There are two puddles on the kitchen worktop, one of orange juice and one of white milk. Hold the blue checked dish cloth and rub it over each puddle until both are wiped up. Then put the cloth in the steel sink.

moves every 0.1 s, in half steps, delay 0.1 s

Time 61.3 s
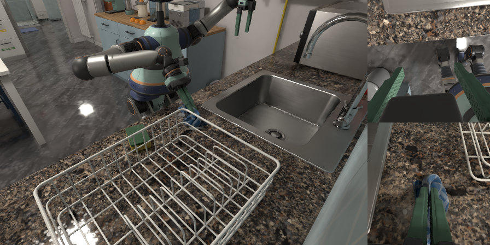C538 R513610399547567443422500437004e414575425 L574570522499600500428500431080e573540586

R539536459
R533526464
R521516478
hold
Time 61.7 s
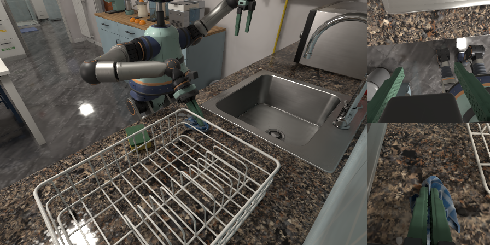C538 R520616391547567442423500437004e419578424 L574570522499600500428500431080e573540586

hold
hold
R478500496e481492505
R455500495e455498511
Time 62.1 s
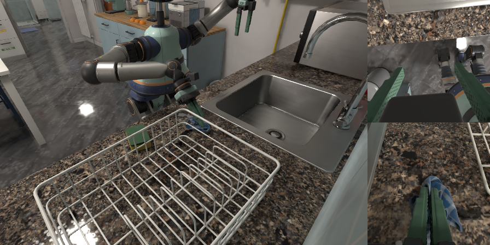C538 R518616391547567442422500437004e418577424 L574570522499600500428500431080e573540586

R437500512e440506516
R431502533
R428502554
R433502568
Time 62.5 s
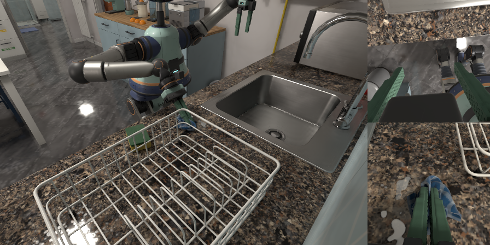C538 R503616397548566442423501437004e403579428 L574570522499600500428500431080e573540586

R445502575
R463502574501500503500
R484502564504500506500
R505502553506500507500
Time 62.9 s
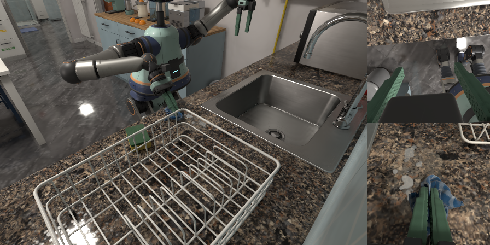C538 R495616413547567443423500437004e397580431 L574570522499600500428500431080e573540586

R528502532504500501500
R547502512497500497500e554484478
R561500487e564484478
R571500465e568488479
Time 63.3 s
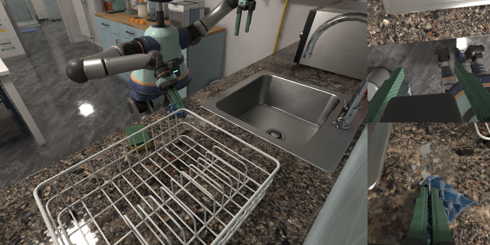C538 R506616415547567442422500437004e408577427 L574570522499600500428500431080e573540586

R575500445e560492483
R568500434e550498487
R554498427e535498492
R538498425
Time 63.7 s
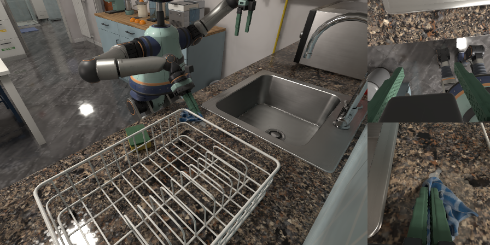C538 R518616403547567443422500437004e420576424 L574570522499600500428500431080e573540586

R515498433499500497500
R496500445
R471498465
R454498486
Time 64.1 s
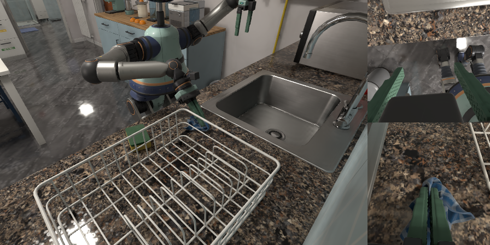C538 R518616391547567443422500437004e418577424 L574570522499600500428500431080e573540586

R439500513
R429500533
R428500554
R434502567
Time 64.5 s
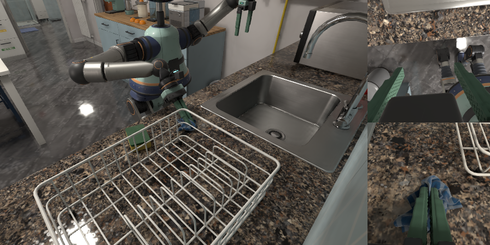C538 R503616398548566442423501437004e403580428 L574570522499600500428500431080e573540586

R446502573
R463502574501500503500
R483502566504500506500e500490500
R503502553506500507500e526482489
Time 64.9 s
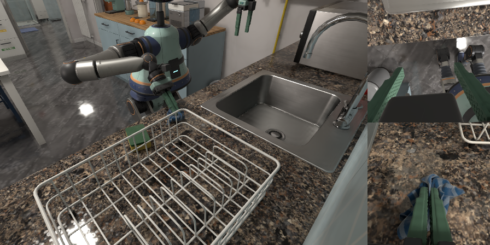C538 R495616414546568443422500437004e397580431 L574570522499600500428500431080e573540586

R528502534504500501500e544486481
R547502512497500497500e552488477
R563500486
R571500465
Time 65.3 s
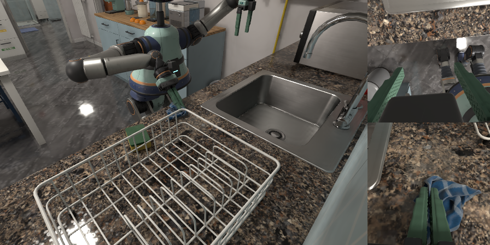C538 R504616416547567442422500437004e408577427 L574570522499600500428500431080e573541586

R571500448
R567494442
R556470470502494501500
R546444509505488504500e537464499
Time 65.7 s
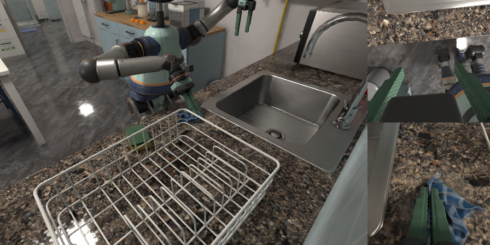C538 R518614407547568444423500436004e420575424 L574570522499600500428500431080e573541586

R544426530506484507500
R545422534507484509500
R546422535509484510500
R546422535508484507500
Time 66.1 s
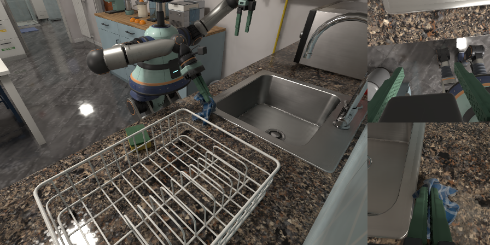C538 R528597414548574454431499427004e430566425 L574570522499600500428500431080e573540586

R543426532508486507500
R537436527506488507500
R521462517503492503500
R507488505
